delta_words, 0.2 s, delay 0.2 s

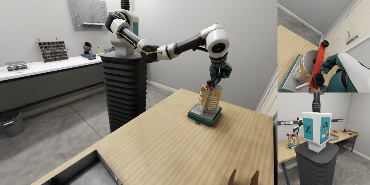R 382 237 590, 1 100 0, 81 -1 59, 31, tips 4 27 123, 24 72 125, 7 73 126, -10 40 65, -21 39 59. Base. Camera 484, 0 45 89, 100 0 0

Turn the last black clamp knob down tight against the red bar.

R right 5 down 1 away 33 tipaway 0 open 12t512489503r500500499l500500500 B499500500
